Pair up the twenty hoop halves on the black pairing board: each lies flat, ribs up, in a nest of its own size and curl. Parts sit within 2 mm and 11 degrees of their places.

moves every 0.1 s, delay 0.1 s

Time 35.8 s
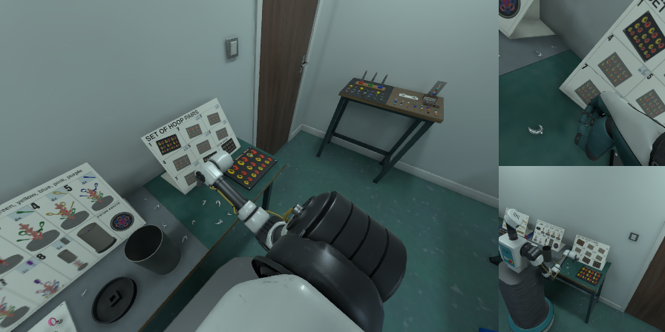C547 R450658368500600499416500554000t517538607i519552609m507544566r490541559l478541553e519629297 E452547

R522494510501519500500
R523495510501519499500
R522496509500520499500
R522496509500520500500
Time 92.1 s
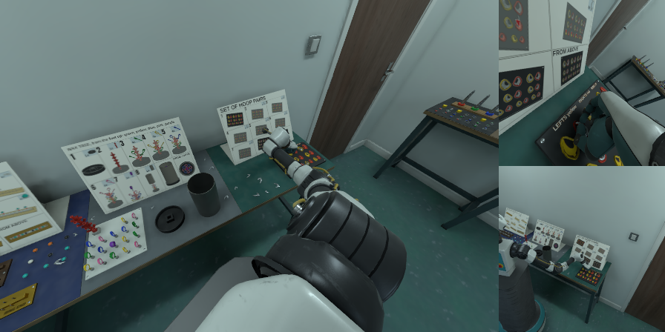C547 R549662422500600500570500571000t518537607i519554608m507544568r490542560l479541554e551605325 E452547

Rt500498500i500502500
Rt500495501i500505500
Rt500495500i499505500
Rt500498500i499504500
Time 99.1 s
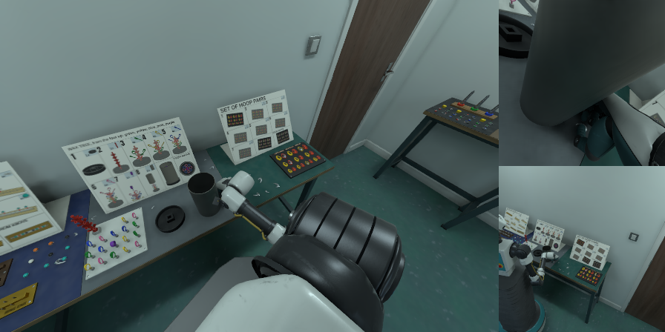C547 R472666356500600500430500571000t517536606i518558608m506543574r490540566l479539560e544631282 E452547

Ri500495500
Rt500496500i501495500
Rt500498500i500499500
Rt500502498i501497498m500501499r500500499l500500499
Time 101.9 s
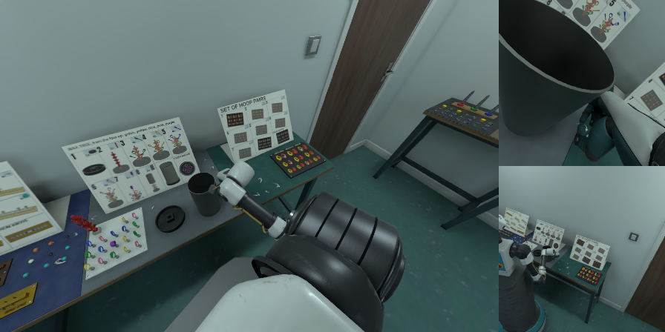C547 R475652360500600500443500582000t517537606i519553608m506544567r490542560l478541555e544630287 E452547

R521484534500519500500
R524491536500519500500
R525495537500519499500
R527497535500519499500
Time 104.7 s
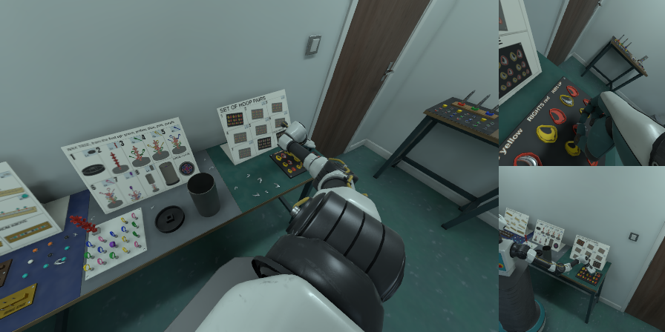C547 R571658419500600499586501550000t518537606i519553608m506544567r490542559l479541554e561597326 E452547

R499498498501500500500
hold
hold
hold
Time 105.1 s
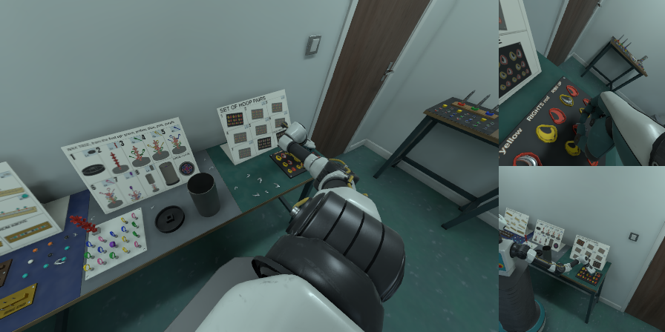C547 R571658419500600500587500550000t518537606i519553608m506544566r490542559l479541554e562597326 E452547

hold
R500497499
R500496498
hold
hold
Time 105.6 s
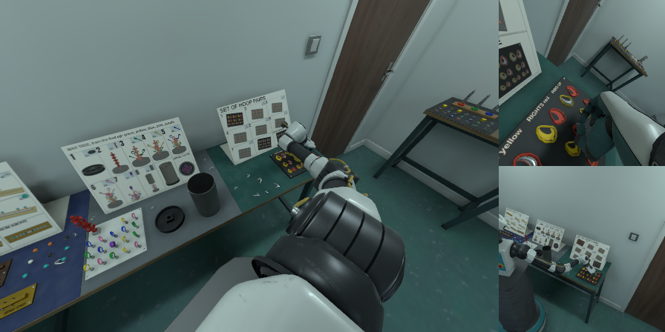C547 R571657419500600500586500550000t518537606i519553608m506544566r490542559l479541554e562597326 E452547

hold
R501502496
R502506495500499500500
R503509494
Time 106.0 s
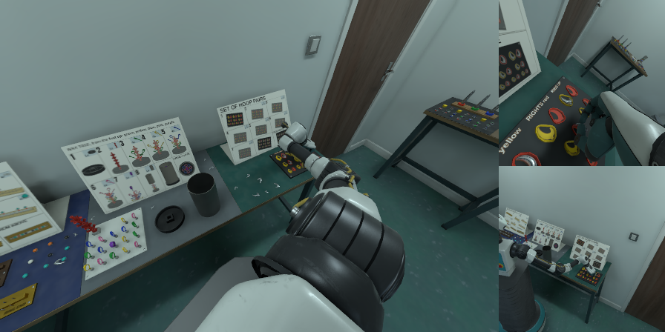C547 R572658419500600500586500550000t518537606i519553608m506544566r490542559l479541554e563597325 E452547

R502507495500499500500
R501505496
R500503498
hold
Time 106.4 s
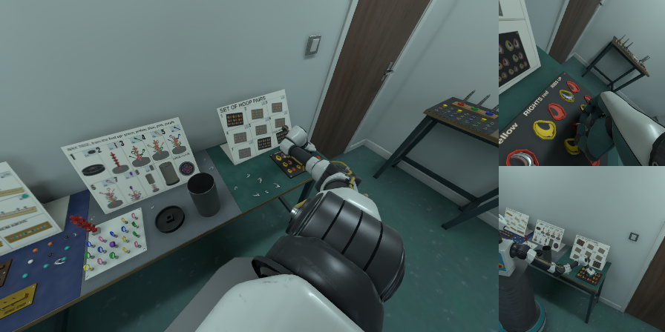C547 R573662418500600500586500551000t518537606i519553608m506544566r490542559l479541554e563598324 E452547

R499499499
R499499498
hold
hold
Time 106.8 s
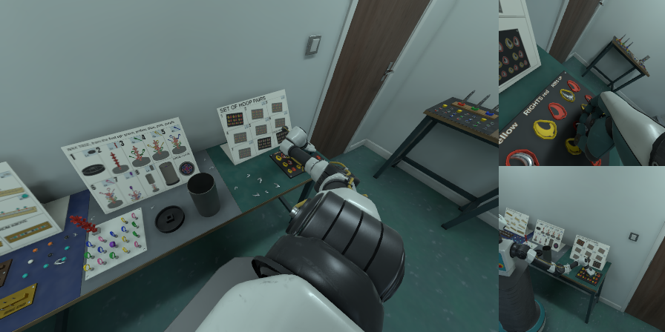C547 R573662418500600500586500551000t518537606i519553608m506544566r490542559l479541554e562598324 E452547

hold
Rt500502499i500498499
Rt500501500i500499500
Rt500498500i500502500
Rt500495500i500505500
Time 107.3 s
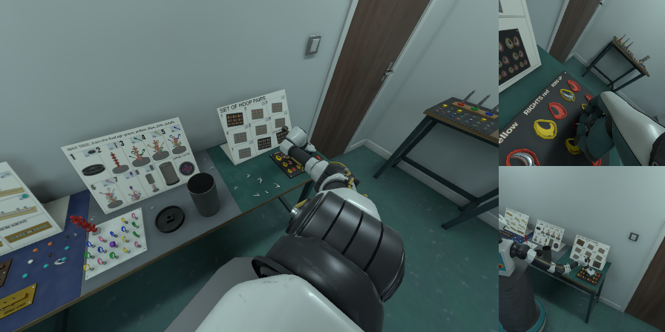C547 R573662418500600500586500551000t518537606i519553608m506544566r490542559l479541554e563598324 E452547

Rt500493502i499508500m500500502r500500502l500500501
Rt500497500m500499505r500500503l500500503
Rm500500506r500501503
Rt500501499m500500505r500500502
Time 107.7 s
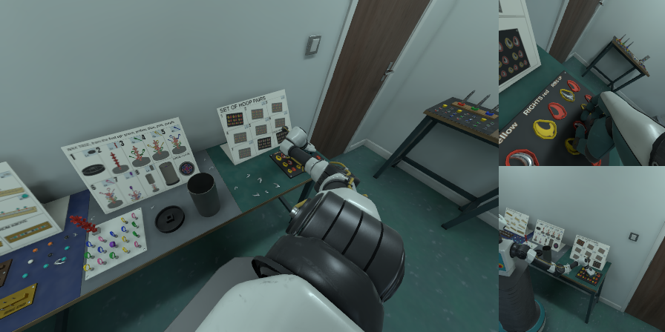C547 R573662418500600500586500551005t518532607i519561608m506543569r490542561l478541555e563598324 E452547

Rr500500502l500500502
Rm500500502r500500502
Rr500500502
hold
Rr500499501l500499501
R499497499
R499495499r500499501l501499501
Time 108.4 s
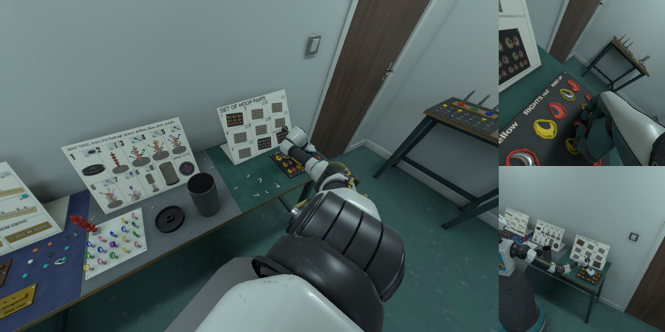C547 R573662418500600500586500551004t518533606i518561608m506544574r490542565l478540558e563598324 E452547

R500492498
R500488498r500499501
R499484498
R492480498500499500500
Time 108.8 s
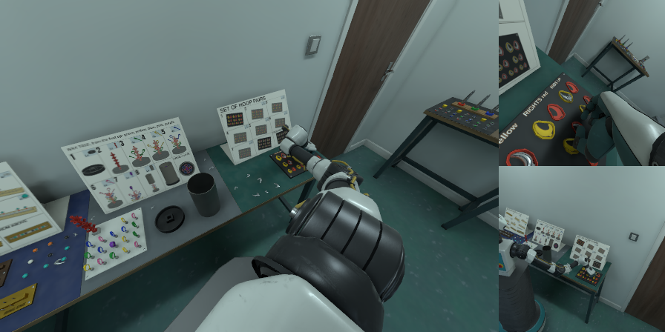C547 R573660418500600500586500551004t518533606i518561608m506544574r490540566l479539559e564597324 E452547

R483478498500498500500
R471477497500497500500
R461477496499496500500
R452478496499496500500
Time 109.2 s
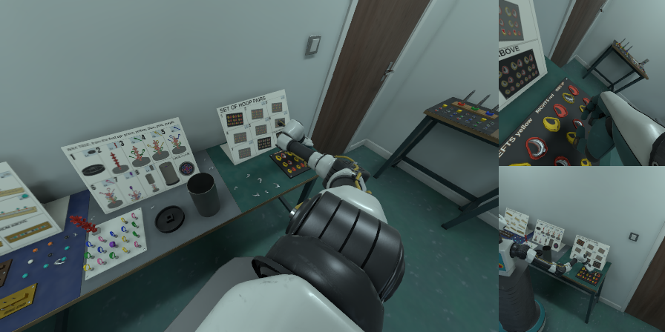C547 R564652417500600500584500554004t518533606i518561608m506544574r490540566l479539559e567593325 E452547

R447481496499496501500
R445483496500496501500
R445485496500496501500
R444487496500496501500
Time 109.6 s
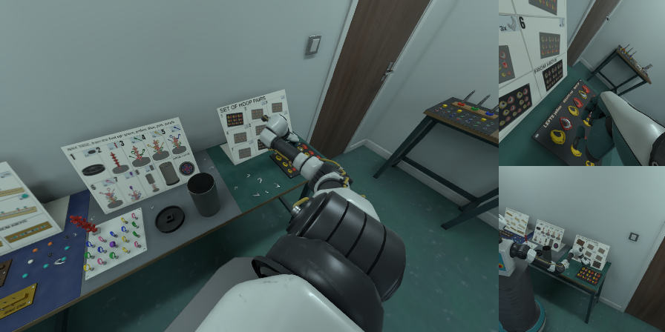C547 R547645416499600499581501558004t518533606i518561608m506544574r490540566l479539559e559599326 E452547

R444488496499496501500
R444488496499497500500
R445489496499497500500
R444490495500497500500
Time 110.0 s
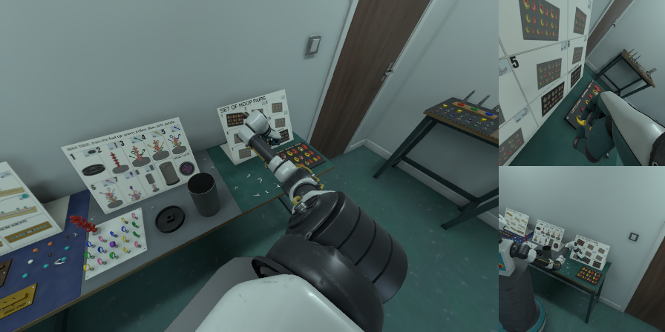C547 R521640415498600498578502562004t518533606i518561608m506544574r490540566l479539559e540607327 E452547

R444490495500497501500
R444490495500497501500
R445490495500497500500
R444491494500497500500
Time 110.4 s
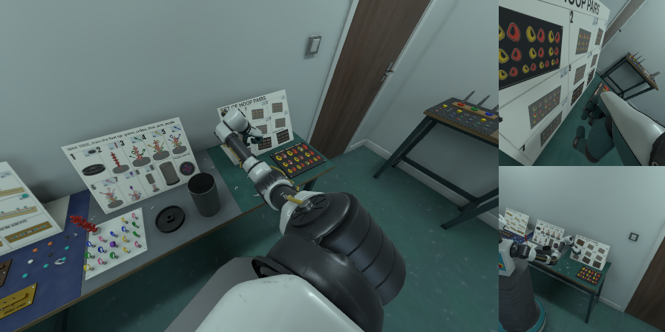C547 R499637413498600498575503566004t518533606i518561608m506544574r490540566l479539559e518609327 E452547

R445491492
R448492491500498500500
R453493491501498500500
R459494491501498500500
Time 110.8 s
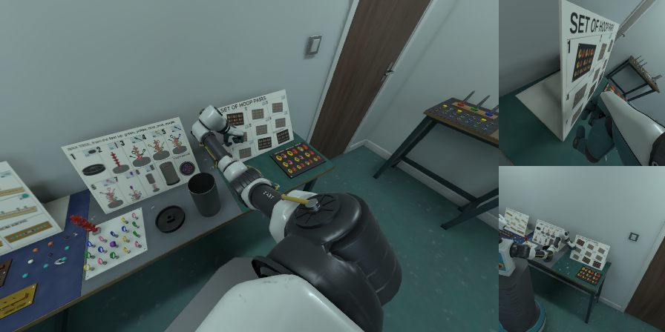C547 R477634411498600497573503568004t518533606i518561608m506544574r490540566l479539559e499605325 E452547

R463495490
R466496490500499500500
R466496488500499500500
R462497484501498500500
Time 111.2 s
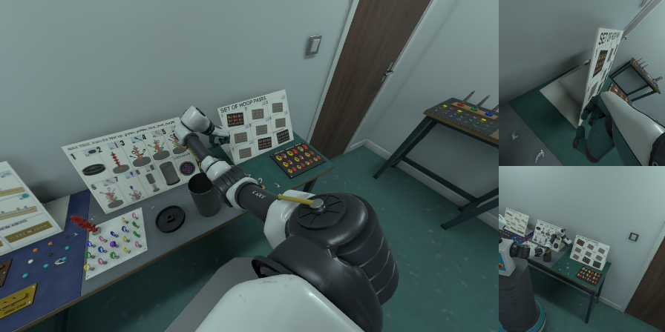C547 R464633408498600498572503569004t518533606i518561608m506544574r490540566l479539559e487600323 E452547

R458498478
R459502470
R463505462500499500500
R476511457500498499500
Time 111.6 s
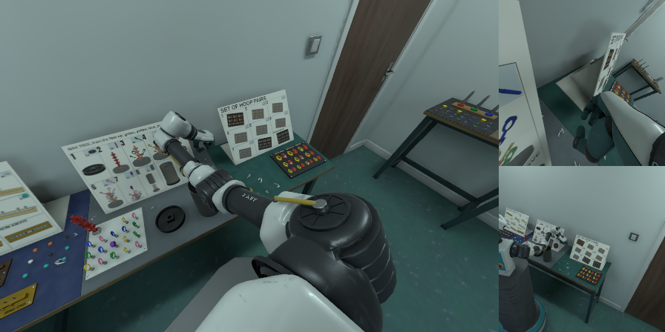C547 R448633400498600499571502570004t518533606i518561608m506544574r490540566l479539559e477597317 E452547

R488514456
R498517459
R501518461501500500500
R501521465
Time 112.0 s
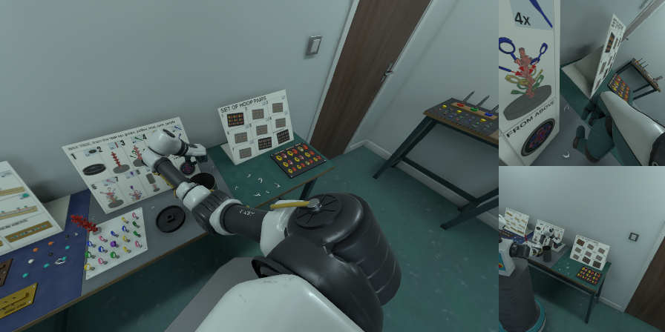C547 R442640382499600499570501572004t518533606i518561608m506544574r490540566l479539559e476606306 E452547

R501524469500499499500
R500526475
R500525481
R500521488
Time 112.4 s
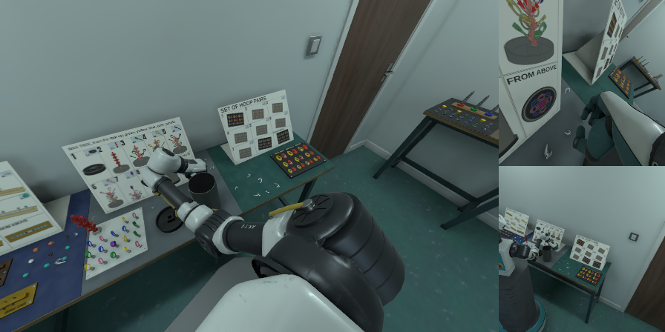C547 R442649372500600500569500572004t518533606i518561608m506544574r490540566l479539559e478614295 E452547

R501517493
R501512496
R500507497
hold
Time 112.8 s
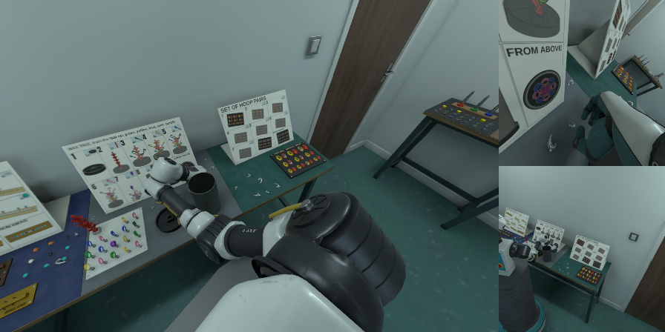C547 R442657368500600500569500572004t518533606i518561608m506544574r490540566l479539559e479616292 E452547

R500500498
hold
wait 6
R500505501
R499511503501499500500
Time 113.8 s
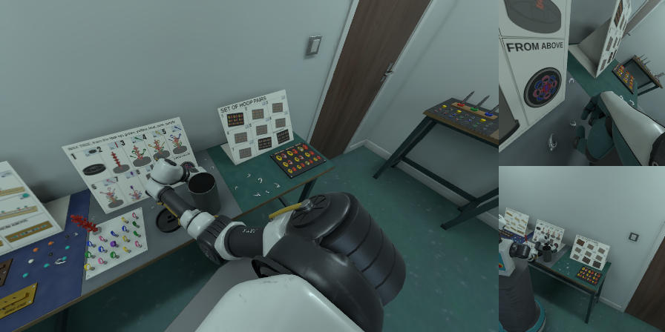C547 R442658368500600499569500572004t518533606i518561608m506544574r490540566l479539559e479617291 E452547

R499514504
R499512503501499500500
R500509501
R500507500
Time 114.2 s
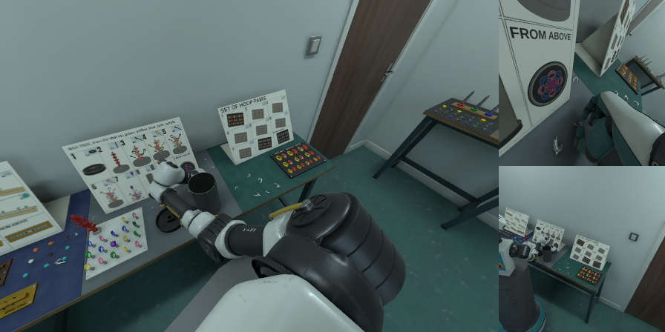C547 R442663370500600500568500573004t518533606i518561608m506544574r490540566l479539559e480616293 E452547

R500505499
R500502499
R500500499
hold
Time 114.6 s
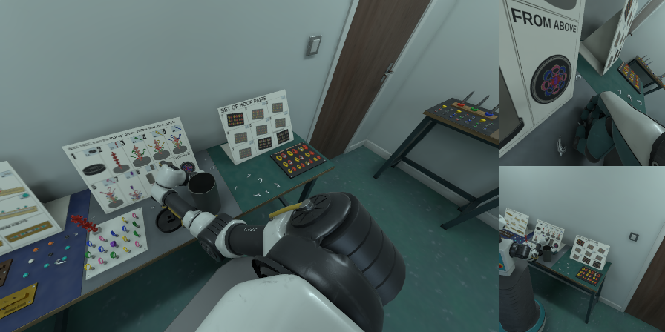C547 R441666370500600500568500573004t518533606i518561608m506544574r490540566l479539559e480616293 E452547

hold
Rt500505500i500495500
hold
Ri500495500
Ri501495500
